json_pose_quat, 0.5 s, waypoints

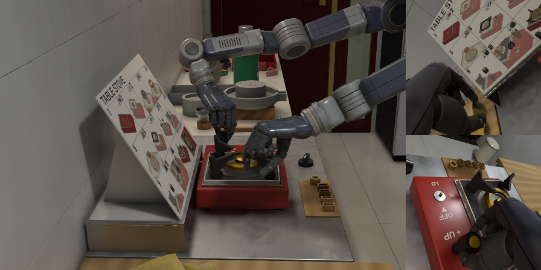R 562 35 110, -1 0 -100, -68 74 1, 16, tips 15 25 125, 15 68 125, 7 44 74, -10 40 65, -21 39 59. L 477 401 163, 43 21 -88, -90 4 -43, 9, tips 15 -30 125, 15 -64 126, 7 -44 74, -10 -40 66, -22 -39 59. Base. Camera 485 1432 605, 9 -94 -34, -100 -8 -3
{"right": {"position": [0.562, 0.035, 0.110], "rotation": [0.004, 0.362, -0.932, -0.004], "gripper": 0.016, "thumb": [0.015, 0.025, 0.125], "index": [0.015, 0.068, 0.125], "middle": [0.007, 0.044, 0.074], "ring": [-0.010, 0.040, 0.065], "little": [-0.021, 0.039, 0.059]}, "left": {"position": [0.477, 0.401, 0.163], "rotation": [0.233, -0.688, 0.682, -0.084], "gripper": 0.009, "thumb": [0.015, -0.030, 0.125], "index": [0.015, -0.064, 0.126], "middle": [0.007, -0.044, 0.074], "ring": [-0.010, -0.040, 0.066], "little": [-0.022, -0.039, 0.059]}, "base": [0.000, 0.000, 0.000]}

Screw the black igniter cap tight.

{"right": {"position": [0.563, 0.036, 0.110], "rotation": [0.006, 0.263, -0.965, -0.003], "gripper": 0.000, "thumb": [0.017, 0.042, 0.121], "index": [0.017, 0.055, 0.122], "middle": [0.007, 0.044, 0.068], "ring": [-0.009, 0.040, 0.060], "little": [-0.020, 0.040, 0.055]}, "left": {"gripper": 0.010, "thumb": [0.015, -0.029, 0.125], "middle": [0.006, -0.044, 0.074], "little": [-0.021, -0.039, 0.059]}}
